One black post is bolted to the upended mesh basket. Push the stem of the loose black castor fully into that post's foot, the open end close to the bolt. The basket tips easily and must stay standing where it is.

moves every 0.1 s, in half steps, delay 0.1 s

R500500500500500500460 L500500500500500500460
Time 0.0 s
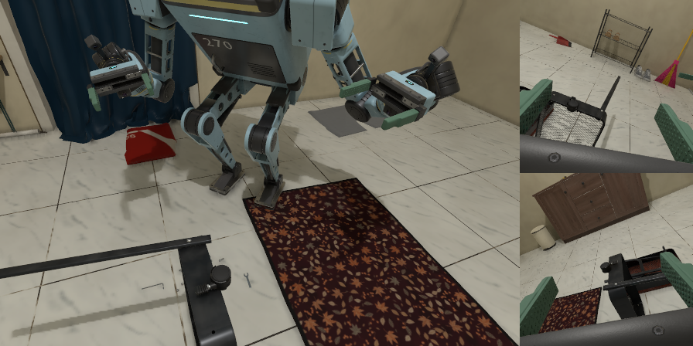C537 R428570410544513411411518459110e412605523 L553555382412510453452488587110e592591473

R505508493499496508460 L489510492501502496460
R515520480497490518460 L474522482504502488460
R520530471498484526460 L461534472506504483473
R523536467498482530463 L456540470507504481500
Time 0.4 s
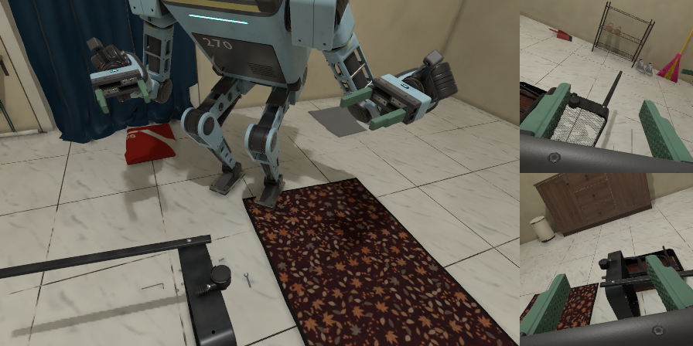C537 R430573407547516413412510454074e410605521 L550558380412515455453489588067e593591471

R523538467498482532500 L454542465505504480500
R523536467498482532500 L454542467505504478500
R521536467498482532500 L454542465507504479500
R521538465498482532500 L452544465507504479500
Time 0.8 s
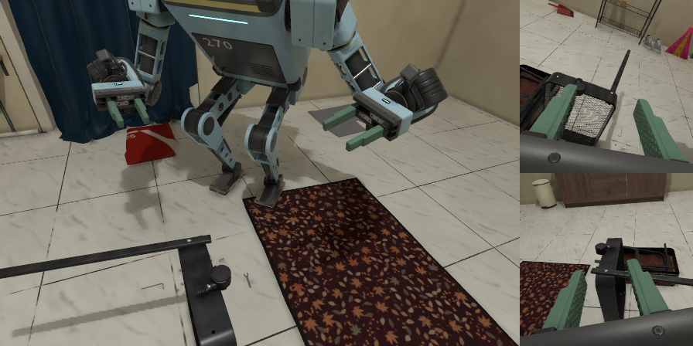C537 R435580400553526420419488442044e403604513 L540568372414530459455492589061e597588464

R523536465498482530500 L452544465507504477500
R523536467498482530500 L454542467507504477500
R521536469498482532500 L454540465505504478500
R521536467498482532500 L452542465505506478500e500486429
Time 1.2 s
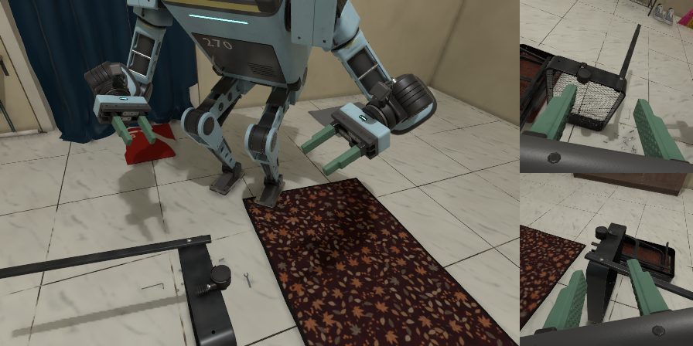C537 R440589392557537426432470433044e398602503 L529577365419546464457494590061e602584451

R521536467498482532500 L452544465507506479500
R521538467498482530500 L454542465507504479500
R521536467496482530500 L456540466505504478500
R519536464496482532500 L456540468505504478500
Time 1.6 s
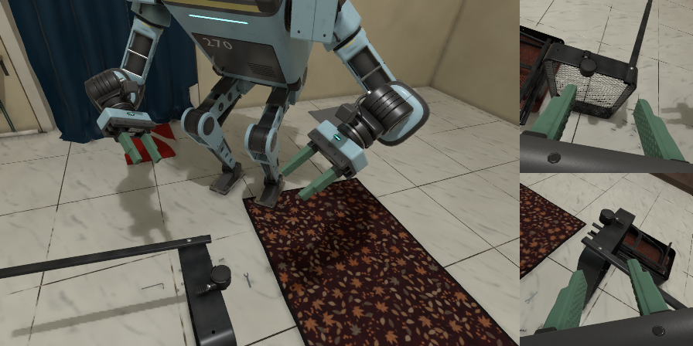C537 R444596386556547432449456426044e395599492 L520585358425558469459496591061e601581436

R519536466498482532500 L454540467507504479500
R519536466498484532500 L454540465507504479500
R519536466498484530500 L454540465507506479500
R519536466498482530500 L454540467507506479500
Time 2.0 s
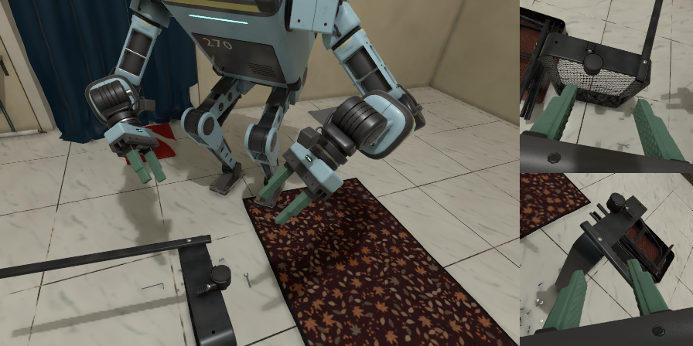C537 R449604378552560439473443422044e395596481 L509595350435572475462498593061e595579421

R519534466498482532500 L454540467505504478500
R517534466498482532500 L454540467505504478500
R517534464498482532500 L456538468507504481500
R517536464498482532500 L458536470507504481500
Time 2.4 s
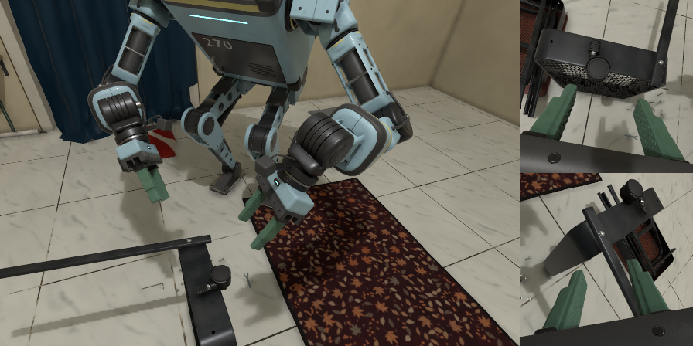C537 R453612370544570444498438421044e397592471 L499604342447583481466499594061e582580408

R517532468496484528500 L465530475504504482500
R514526474497488522500 L471524478502504486500
R508516483500492514500 L482516485501502492500
hold
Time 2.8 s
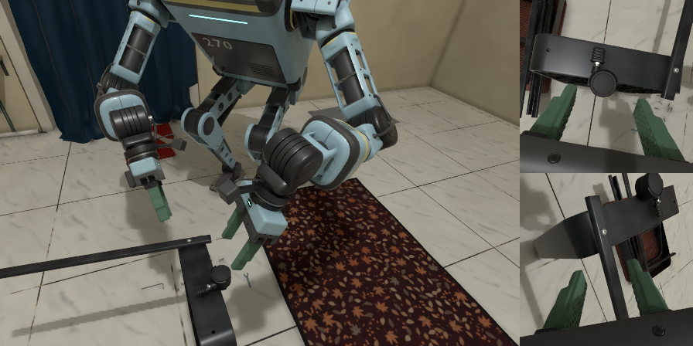C537 R457618364537577447519438424044e401588461 L492610337456589485468500595061e569579400

R500502500500500502500
L500500500500500500500
hold
hold
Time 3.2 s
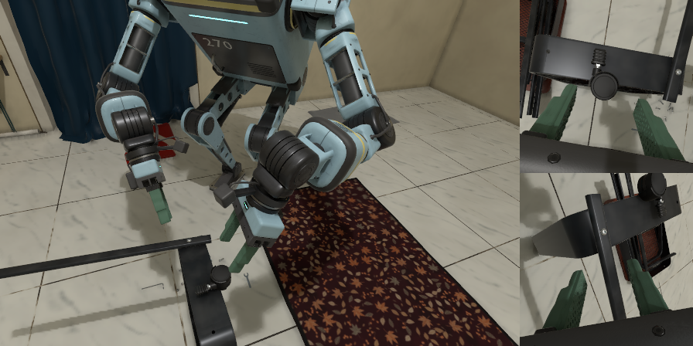C537 R457619363535577447520439424044e402587460 L492611336457589486468500595061e568579399

R499510492503496496500 L494510497500502498500e488506502
R497528479508492489500 L485530494501504496500
R498540469510490485500 L477546493503506496500
R504544468510490487500 L477552493501506496500
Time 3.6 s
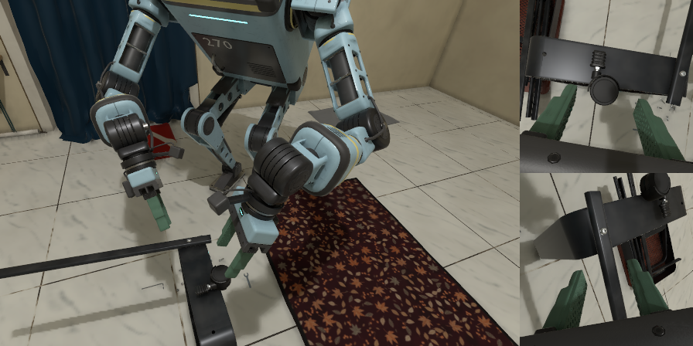C537 R457623360541577452520440422044e403586458 L490615336458590487470500596061e565580399

R510540471507494491500 L479548493501504496500
R514536476503498496500 L480540495
R513528482 L484532496
R512520486 L490524497
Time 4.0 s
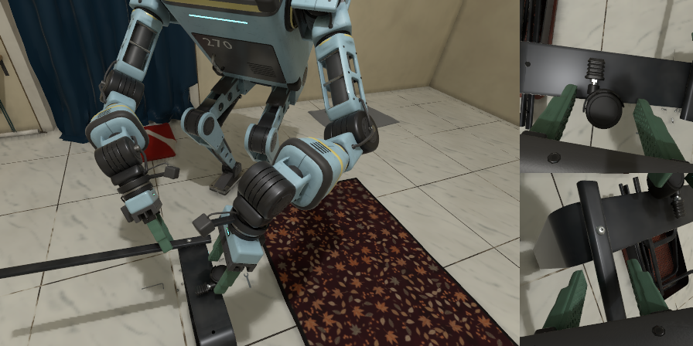C537 R459632355547577457520443421044e409583452 L485624334460591489473500596061e559581398

R507514491 L492514499
L496506499
hold
hold
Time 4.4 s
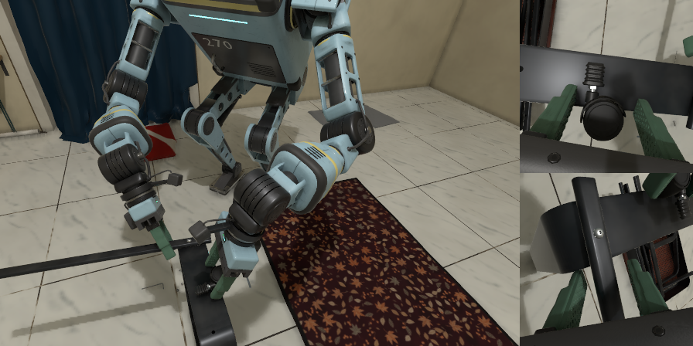C537 R460634353547577456520443421044e412582450 L484627334460591489473500596061e557582399

hold
R500502500 L502500500
R500504498500502500460 L502502500500500502460
R502504498500502500460 L502502500500500502460
R502502500500500500460 L502500500500500500460
R500500500500500500500 L500498498500500500460
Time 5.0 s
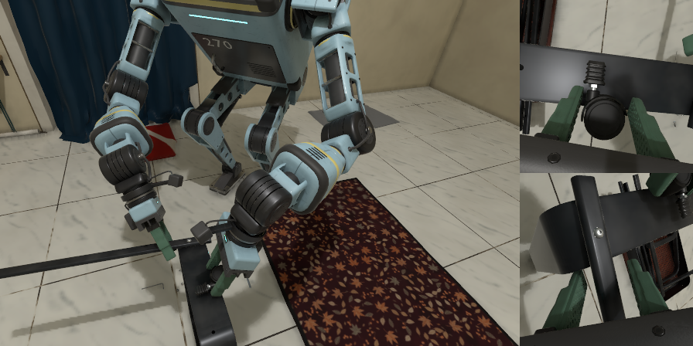C537 R461634353546577456520443421044e412582450 L485628334459590488473500596042e557582399

L500500498500500500490
R500500500500500500460 L500500500500500500490
R500500500500500500473 L500500502500500500490
hold
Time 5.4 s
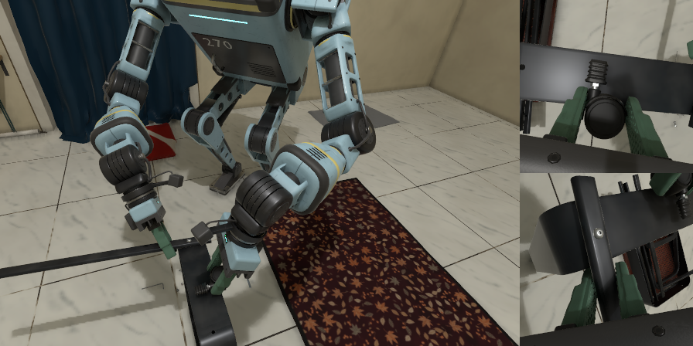C537 R461634353546577456520442421020e412582450 L485627334459590488473500596040e557582399

L502498500
L507490507
L514484516
L519486535500504500500
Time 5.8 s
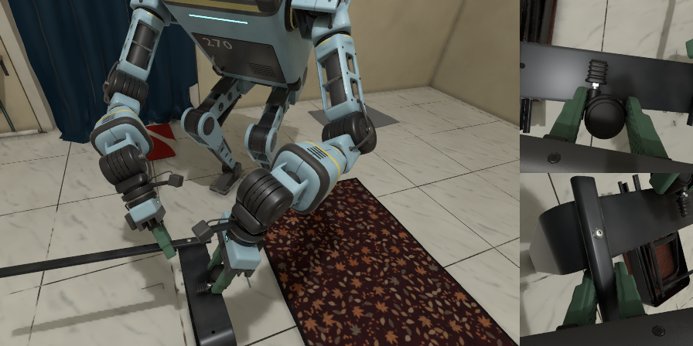C537 R461634353546577456520442421019e412582450 L485627334459591488473500596040e558582399

L523494552500508500500
L527500566500510500500
L528504575500510500500e553516540
L523508578500510500500
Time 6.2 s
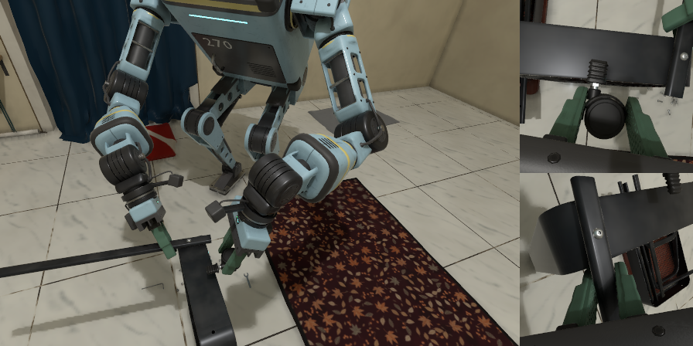C537 R461634353546577456520442421019e412582450 L490625345459591490477501597040e568583404

L518510575500510500500
L501512563
L487516551502502500500
L481516536
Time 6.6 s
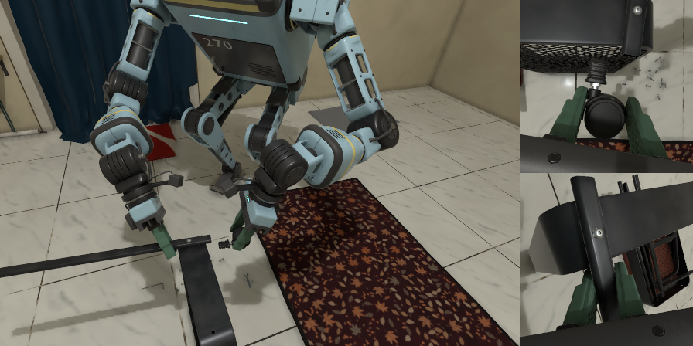C537 R461634353546577456519442421019e412582450 L493627360458590492483501599040e577586412

L485512524
L490508513
hold
hold
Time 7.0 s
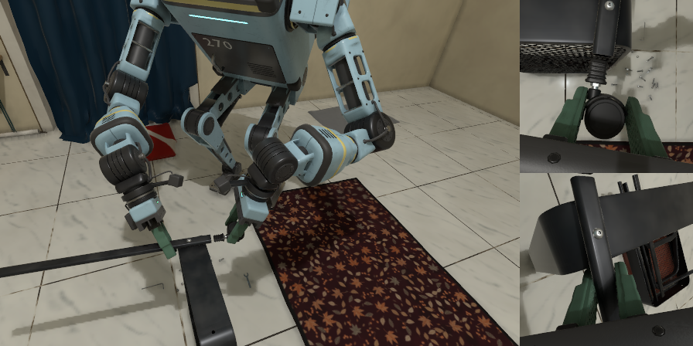C537 R461634353546577456520442421019e412582450 L490630366458591493483500599040e576588414

hold
L498500502500498500500
L495500503500496500500
L496500501
L496500499
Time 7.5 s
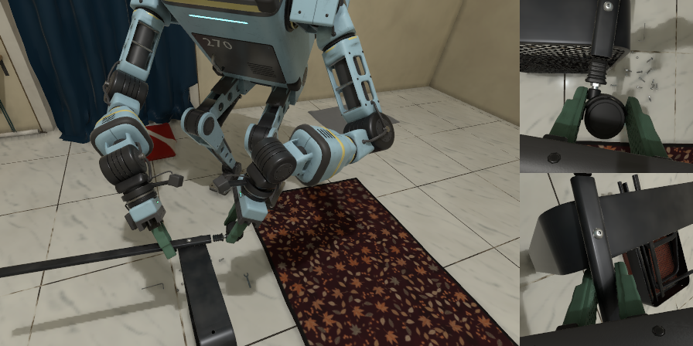C537 R461634353546577456520442421019e412582450 L489630366458590492482500598040e576588414

L494500499
L494500499
L494500497
L494500499
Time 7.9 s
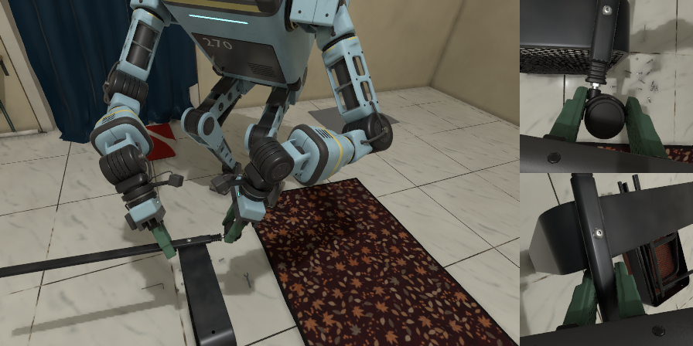C537 R461634353546577456520442421019e412582450 L488630366458591492482500598040e575589414

hold
hold
hold
L492500497
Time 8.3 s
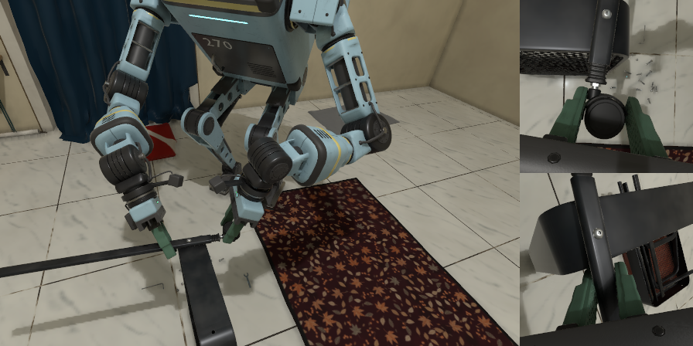C537 R461634353546577456520442421019e412582450 L488630366458591492482500598040e574589414

L486500496
L482500496
R504502501 L480500495
R510502503 L478500495
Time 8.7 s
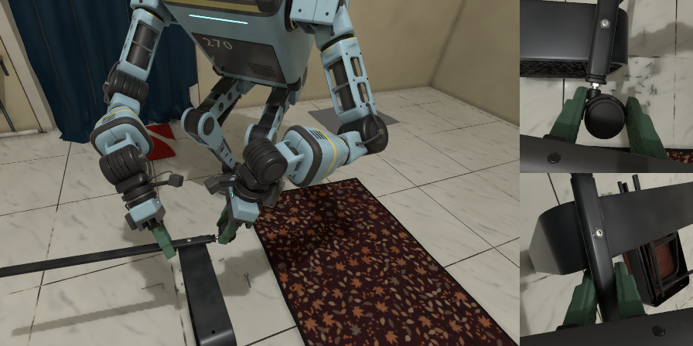C537 R461634353546577456519442421019e412582450 L485630365458591492482500598040e572589413

R518502504 L480500495
R529502508 L477500495
R541500510 L471500494
R549500511 L467500493
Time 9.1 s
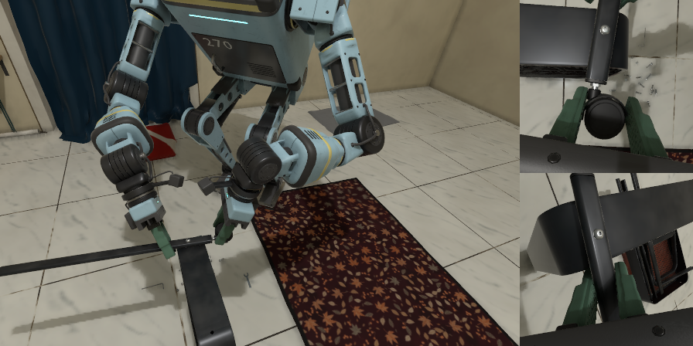C537 R460634353545577454518442421020e412582451 L483630365460592492481500598040e569589412

R547502513 L469500494
L467500493
L469500494
R533502509 L480498495
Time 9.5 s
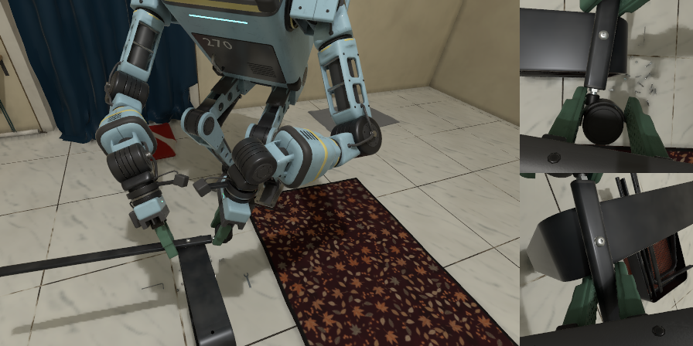C537 R462634353543577453518442421019e413583451 L482630365462592493480499598041e567589411

R525502506 L490498499
R512502504 L498498500
R502500500 L506498501
R496500499e506498497 L510498501
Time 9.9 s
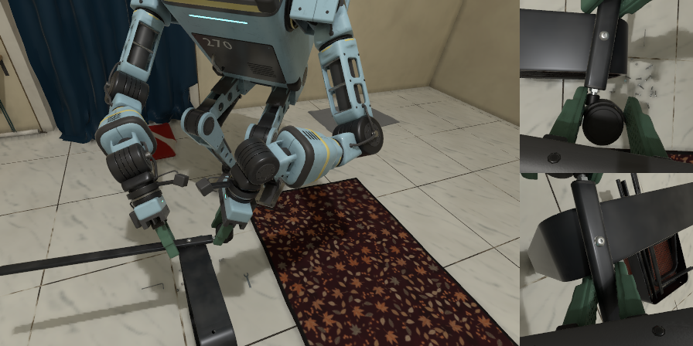C537 R462634353544577454519442421019e413583451 L482630365460591492480500598040e568590412

R490502499 L510498501
L510498501
R488500496
hold
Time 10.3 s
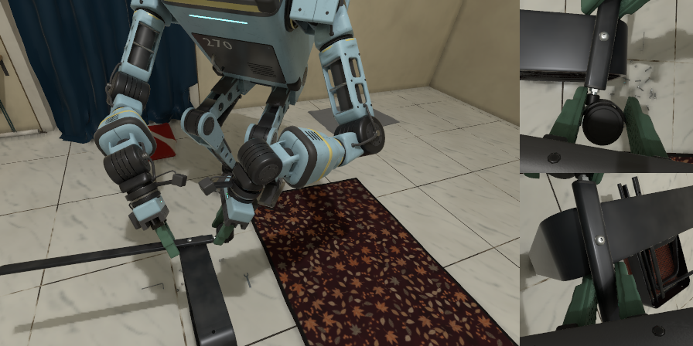C537 R462634354547576455519442421019e414583451 L483630365458590492481500598040e569590412

hold
R494500499 L504498501
R500500500502498502540 L500498500500502498540
R500500500502498502540
R502500498500498502537 L500498500
hold
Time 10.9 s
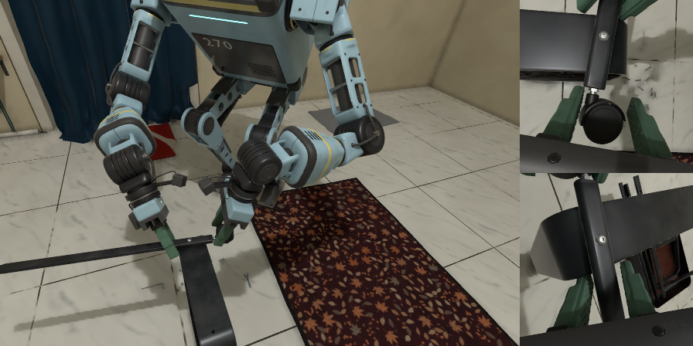C537 R462635354546577456519443420037e414583451 L483630365458591492481500598054e569590412

hold
hold
R500498502 L500498500
R493490509 L506488501
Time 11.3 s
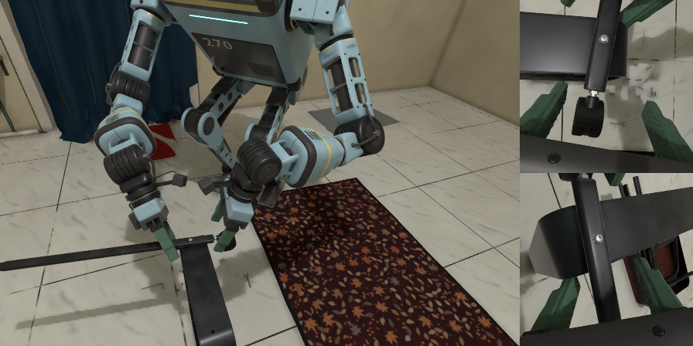C537 R462634353546577456520442421060e414583451 L482630365458591492481500598080e569589412

R486478514 L514474502
R479464519 L522460503
R475456521 L526450504
R466452524 L529444506e527486498
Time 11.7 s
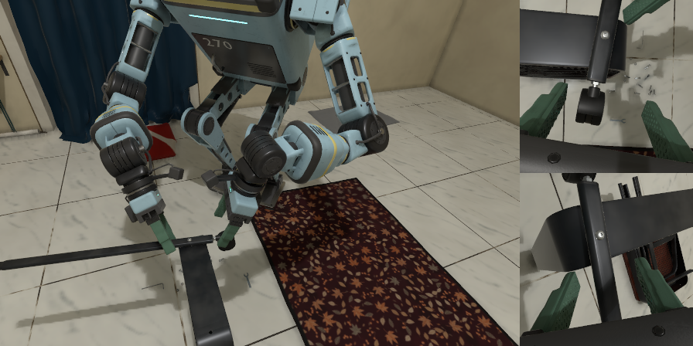C537 R460630356546577456520442421060e409584453 L485624365458591492481500598080e572588411

R462448523 L535440507
R463450519 L535444507
R466456513 L531452506500500500500
R472464510 L528460504
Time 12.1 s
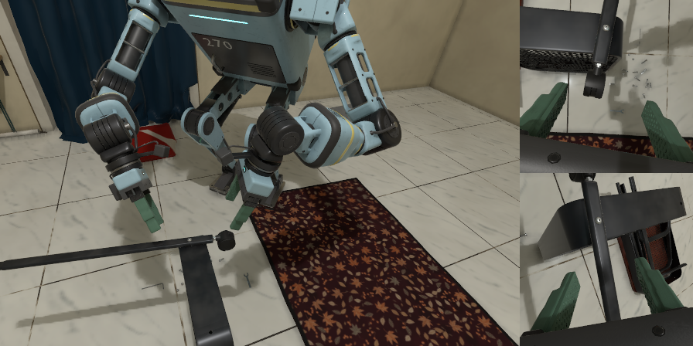C537 R452619360546577455520442421060e400583457 L492612367458591492481500598080e578584410

R479472509 L522470503
R487486504 L512484502
hold
R500500500 L500500500
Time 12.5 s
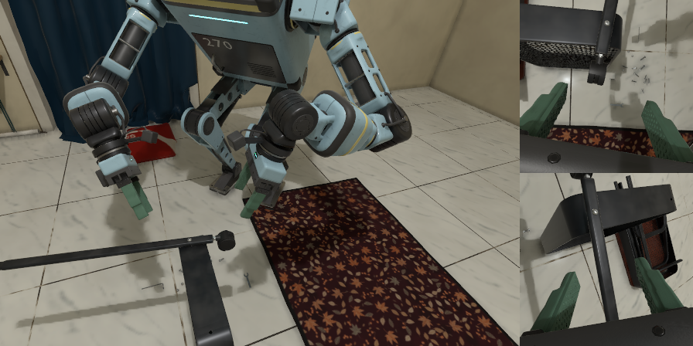C537 R447613362546577455520442421060e395582458 L497606368458590492481500598080e582581410

hold
hold
hold
hold
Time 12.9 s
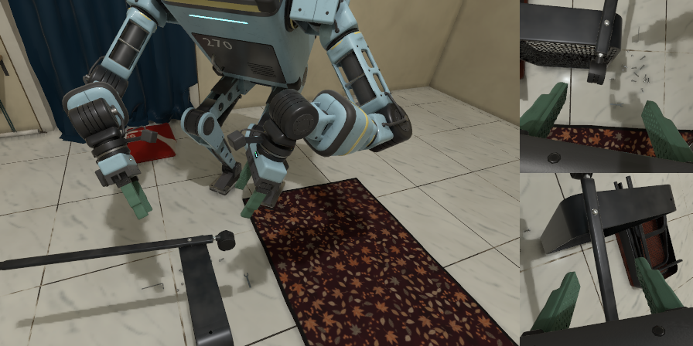C537 R447613362546577456520442421060e395582458 L497605368458591492481500598080e582581410

hold
hold
hold
hold
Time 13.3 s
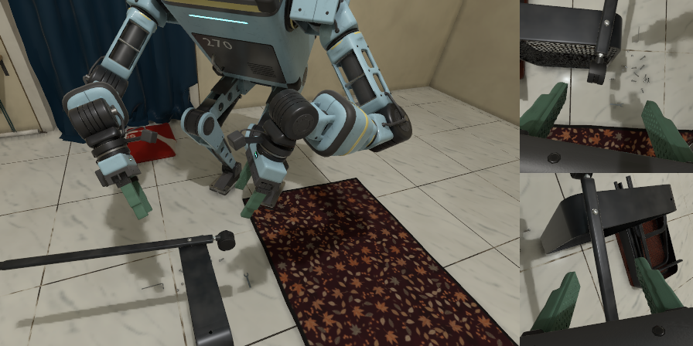C537 R447613362546577456520442421060e395582458 L497606368458591492481500598080e582581410

done
